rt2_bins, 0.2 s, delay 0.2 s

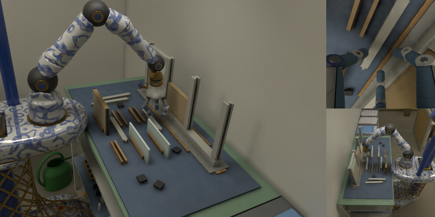R 535 -80 77, 9 0 -100, 100 0 9, 53, tips 0 -35 147, 30 17 146, -30 17 146. Base. Camera -43 -1129 818, 43 74 -51, 89 -46 9

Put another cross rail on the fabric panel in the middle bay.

0 128 128 125 128 128 128 159 128 128 128 128 128 128 128 128 128 128 128 128
